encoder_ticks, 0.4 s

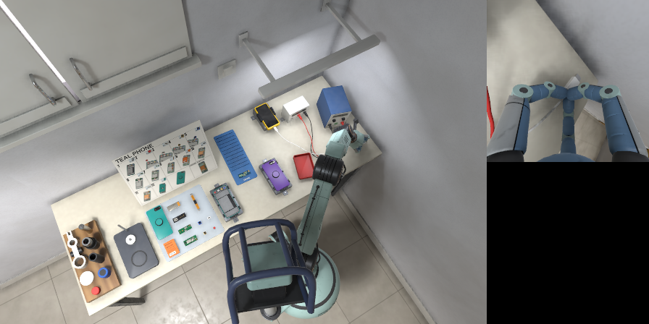R joints 61 43 81 140 -32 -35, 199 -665 37, -23 -58 -78, -95 -4 31, 1, tips 0 -10 132, 5 3 131, -8 6 133. Torso joints 157. Base. Camera -10 294 1596, 29 -24 -92, -61 -79 1
2746,2536,2969,3637,1681,1644,1,0,-10,132,5,3,131,-8,6,133,157,0,0,2048

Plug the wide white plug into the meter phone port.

2753,2469,3103,3402,1831,1808,0,0,-7,131,3,1,129,-4,3,130,157,0,0,2048
